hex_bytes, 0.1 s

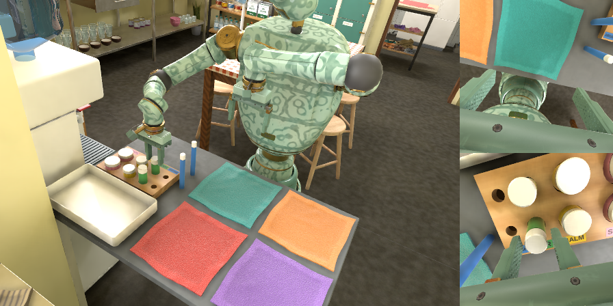R -185 727 939, 0 100 -1, -86 1 51, 41. L 115 539 929, 0 100 0, -87 0 49, 110. Base. Camera 816, 6 58 81, 99 -11 0

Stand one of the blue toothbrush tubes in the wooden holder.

7FF808735800800800A06800800800800800800000800800800
